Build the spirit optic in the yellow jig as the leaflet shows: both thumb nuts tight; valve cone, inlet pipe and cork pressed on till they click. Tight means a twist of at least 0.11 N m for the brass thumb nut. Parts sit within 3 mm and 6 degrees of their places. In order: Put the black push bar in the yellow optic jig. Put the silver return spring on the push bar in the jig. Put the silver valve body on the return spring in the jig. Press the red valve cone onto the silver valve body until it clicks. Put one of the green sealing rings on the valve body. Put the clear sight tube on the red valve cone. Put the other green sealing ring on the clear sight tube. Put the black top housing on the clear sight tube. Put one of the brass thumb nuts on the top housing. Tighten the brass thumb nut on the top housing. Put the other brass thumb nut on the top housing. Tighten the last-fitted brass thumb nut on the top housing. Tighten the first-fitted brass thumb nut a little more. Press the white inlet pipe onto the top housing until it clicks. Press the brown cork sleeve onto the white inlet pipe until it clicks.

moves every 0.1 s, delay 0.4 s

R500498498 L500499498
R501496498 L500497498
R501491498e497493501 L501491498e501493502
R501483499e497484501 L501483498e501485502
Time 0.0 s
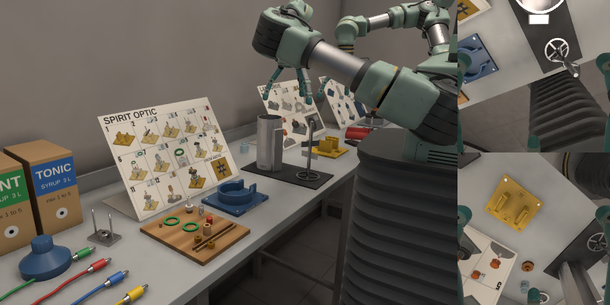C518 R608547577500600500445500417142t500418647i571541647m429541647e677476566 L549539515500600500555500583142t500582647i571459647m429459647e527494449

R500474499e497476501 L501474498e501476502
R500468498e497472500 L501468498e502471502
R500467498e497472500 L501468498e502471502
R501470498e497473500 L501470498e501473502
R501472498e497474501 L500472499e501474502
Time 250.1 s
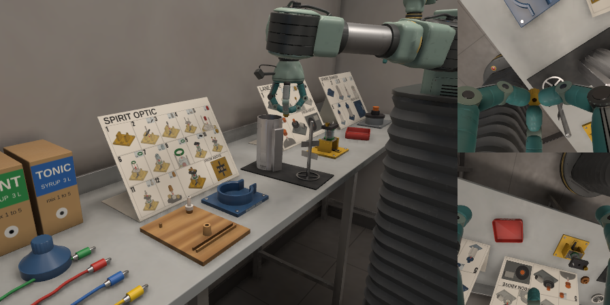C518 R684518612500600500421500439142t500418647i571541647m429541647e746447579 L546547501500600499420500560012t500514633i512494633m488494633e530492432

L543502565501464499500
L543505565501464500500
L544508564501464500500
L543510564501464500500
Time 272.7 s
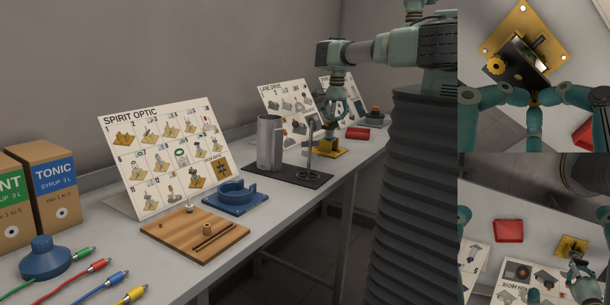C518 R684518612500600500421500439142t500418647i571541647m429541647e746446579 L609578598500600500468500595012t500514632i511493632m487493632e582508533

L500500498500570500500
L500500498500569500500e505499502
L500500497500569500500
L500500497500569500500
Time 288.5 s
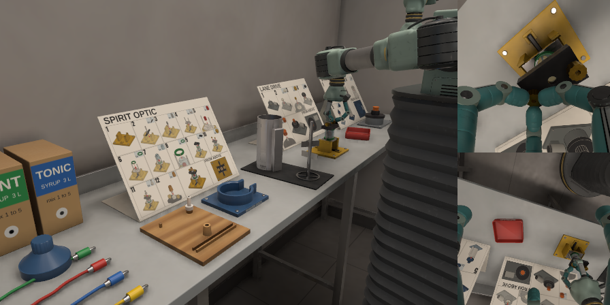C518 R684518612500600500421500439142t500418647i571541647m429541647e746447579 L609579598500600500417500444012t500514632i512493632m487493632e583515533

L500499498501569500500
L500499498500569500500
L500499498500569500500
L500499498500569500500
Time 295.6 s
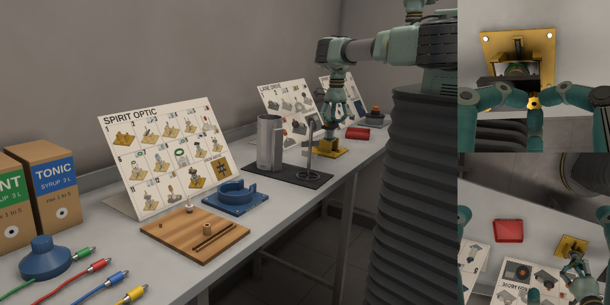C518 R684518612500600500421500439142t500418647i571541647m429541647e746446579 L609580598500600500540500592013t500515632i511491632m486495632e583506534

L500499498500513500500i491511491
Li491512491m516503489
hold
hold
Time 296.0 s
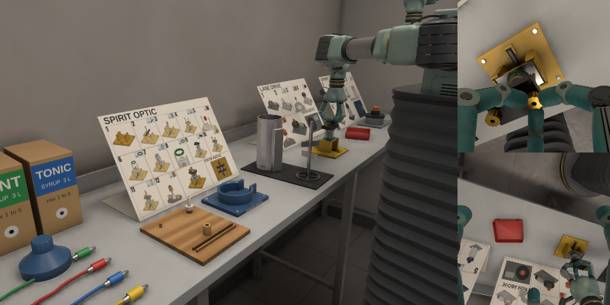C518 R684518612500600500421500439142t500418647i571541647m429541647e746446579 L609580598500600499570500572013t500514632i510490632m486495632e583505534

L500499498501510499500i492513491m516502490
L500499498501520499500
L500498498500527500500
L500498498500527500500
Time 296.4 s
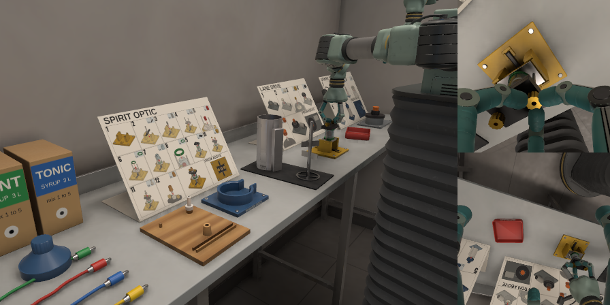C518 R684518612500600500421500439142t500418647i571541647m429541647e746446579 L609580598500600499572501570013t500514632i511490632m486496632e583505534

L500498499500519500500t500491495i492515491m516501491
hold
L500499498
hold
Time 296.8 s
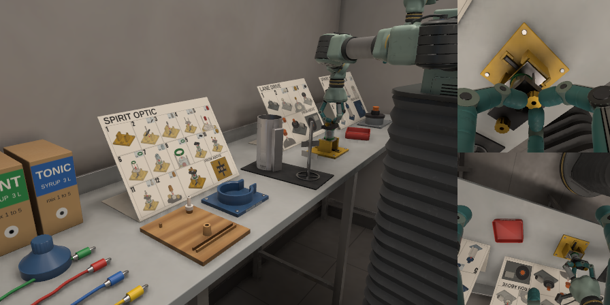C518 R684518612500600500421500439142t500418647i571541647m429541647e746446579 L609580598500600500587500549012t500514632i511490632m487496632e583504534

L500499498t500492495i492514491m515500491
L500499498500502500500i493514491
L500499498500510500500m515499491
L500499498500519500500m513502492
L500499498500526500500
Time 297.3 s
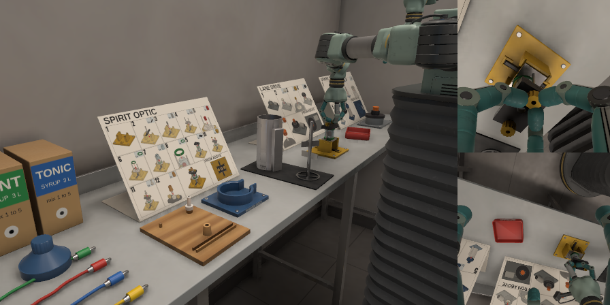C518 R684518612500600500421500439142t500418647i571541647m429541647e746446579 L609580598500600500591500541012t500514632i512491632m487495632e583504534

L500499498500527500500
L500499498500520500500
hold
hold
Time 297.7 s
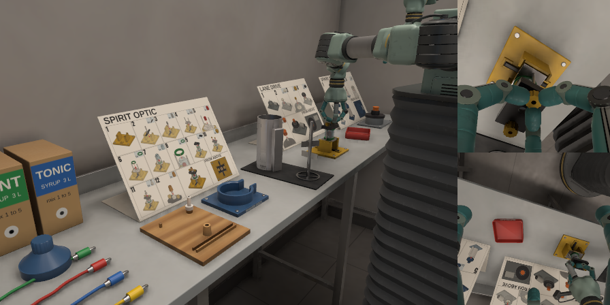C518 R684518612500600500421500439142t500418647i571541647m429541647e746446579 L609580598500600500597500525012t500514632i513494632m489493632e584503534

Li490510492
hold
Lt500494496i492507494m510503494
Lt500498499i497503498m504501498
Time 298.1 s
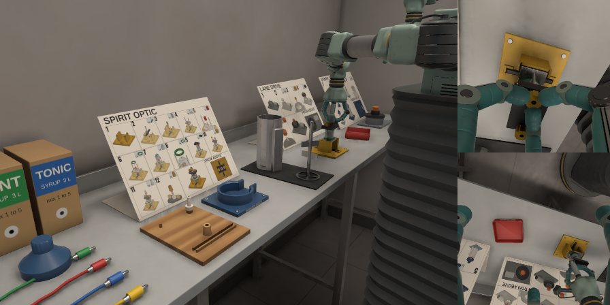C518 R684518612500600500421500439142t500418647i571541647m429541647e746446579 L609580598500600499600500508012t500514632i513494632m489493632e584503535

Lt500501500i501500500m499500500
Lt500502500i502499500m498499500
Lt500504500i503499500m498498500
Lt500504500i504499500m497497500
hold
Li502499500m497498500
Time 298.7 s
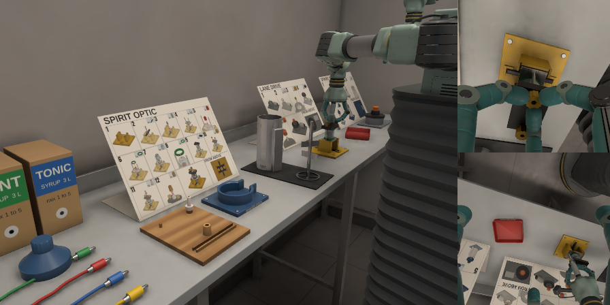C518 R684518612500600500421500439142t500418647i571541647m429541647e746446579 L609580598500600499600500508015t500516632i514493632m487493632e584503535

Lt500501500i501498500
Li500498500
L500498498501498500500m499500500
L500498498501488500500
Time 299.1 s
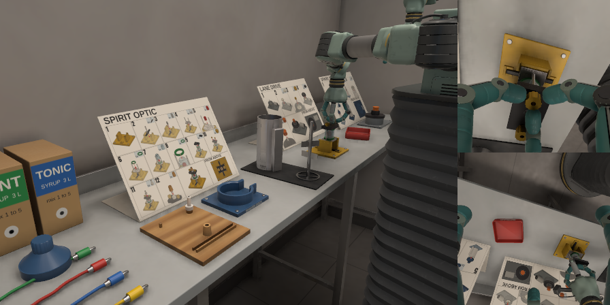C518 R684518612500600500421500439142t500418647i571541647m429541647e746446579 L610580598500600499600500507023t500520632i518492632m483490632e584503535

L500499498500476500500
L500499498500461500500
L500499498500451500500
L500498498500445500500
L499499498500443500500e501510499
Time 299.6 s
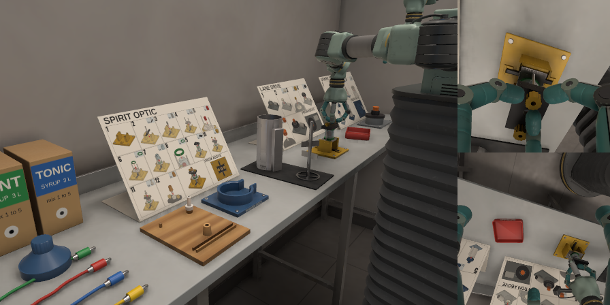C518 R684518612500600500421500439142t500418647i571541647m429541647e746446579 L609580598500600500598500520024t500520632i518490632m483490632e583503534

L500499498500442500500
L500499498500443500500
L500498498500449500500
L499498497500459500500
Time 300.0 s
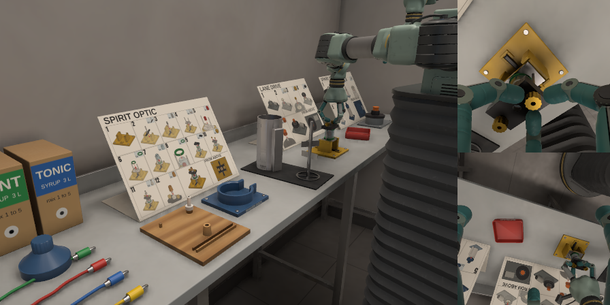C518 R684518612500600500421500439142t500418647i571541647m429541647e746446579 L609580598500600500561500579024t500520632i518490632m483490632e583505534

L500498497500474500500
hold
hold
hold
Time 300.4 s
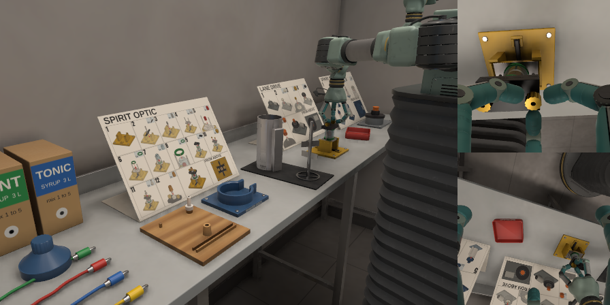C518 R684518612500600500421500439142t500418647i571541647m429541647e746446579 L609580598500600500507500600024t500520632i518490632m483490632e583507534

hold
L500499499t500495500i496502500m504503500
hold
Li496502500
Lt500496500i496502500m504502500
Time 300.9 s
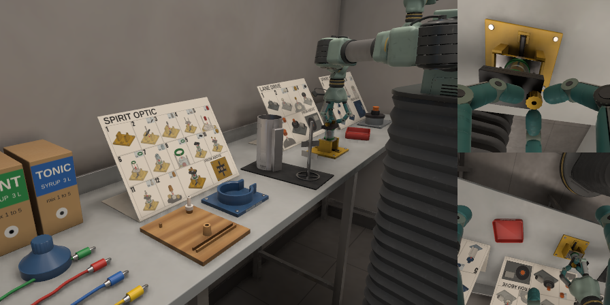C518 R684518612500600500421500439142t500418647i571541647m429541647e746446579 L609580598500600500501500600024t500520632i518490632m483490632e583507534

Lt500499500i499500500m502501500
Lt500498498i495503497m505502497
Lt500495496i491505493m509505493
Lt500494495i490506492m510505492
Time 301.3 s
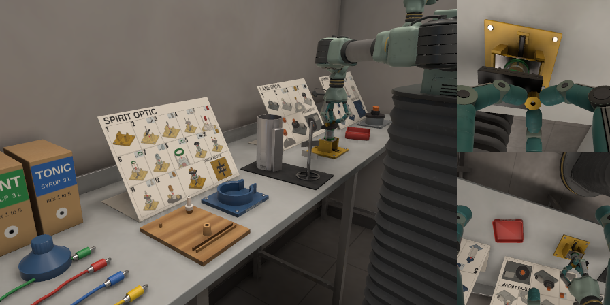C518 R684518612500600500421500439142t500418647i571541647m429541647e746446579 L610580598500600500501500600015t500515632i514492633m487493633e583507534

L499498498501507500500t500495496i491505493
L500498498501518500500t500495497i492505494m508504494
L500498498500528500500
L500498498500534500500i492506494
L500498498500529500500m509502495
L500498498500518500500
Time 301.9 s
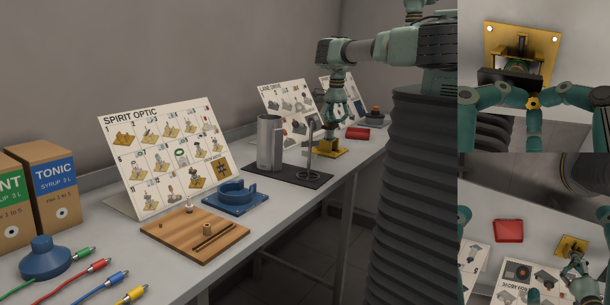C518 R684518612500600500421500439142t500418647i571541647m429541647e746446579 L609580598500600500509500600013t500515631i513492632m487494631e583507534

hold
Lt500494496i492509493m511502493
Lt500493496i491510492m513503492
Lt500492495i490511491m514503491
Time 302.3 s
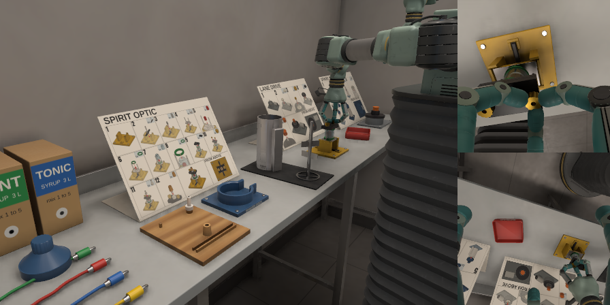C518 R684518612500600500421500439142t500418647i571541647m429541647e746446579 L609580598500600500542500591013t500514631i512491632m487495631e583506534

hold
hold
L499497498
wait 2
L500497498501510500500i490512490m515502491
L500498498501520500500
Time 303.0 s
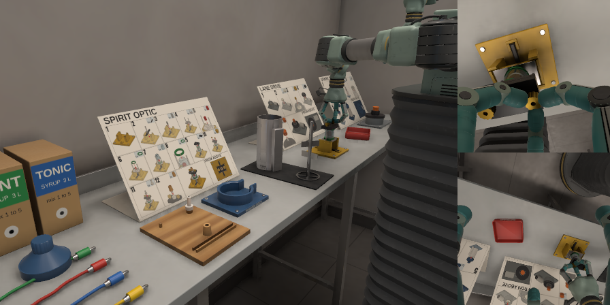C518 R684518612500600500421500439142t500418647i571541647m429541647e746446579 L609580598500600499543500590012t500514631i512491632m487495631e583506534

L500498498501527500500
L500498498500527500500
L500498498500519500500i491514490m516500490
L500498498500510500500
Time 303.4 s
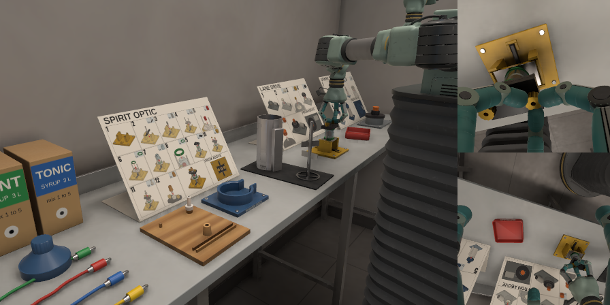C518 R684518612500600500421500439142t500418647i571541647m429541647e746446579 L609580598501600500552500586013t500514631i512491632m487495631e583505534

hold
Li491516490m516498491
hold
Lt500494496i491510492m512501493
